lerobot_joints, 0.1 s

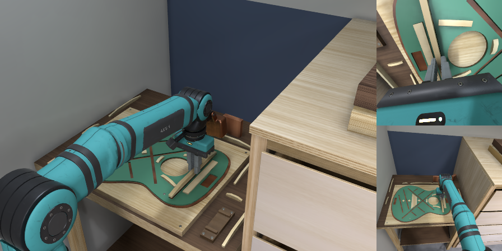R joints 17 2 101 0 78 4, 644 -180 25, -1 0 -100, 35 94 -1, 11. Camera -284 -397 822, 80 20 -56, 23 -97 -2
{"j1.pos": 17.0, "j2.pos": 1.9, "j3.pos": 100.8, "j4.pos": -0.4, "j5.pos": 77.8, "j6.pos": 3.5, "grip.pos": 10}

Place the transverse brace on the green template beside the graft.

{"j1.pos": 17.0, "j2.pos": 2.5, "j3.pos": 100.7, "j4.pos": -0.3, "j5.pos": 77.9, "j6.pos": 3.5, "grip.pos": 0}
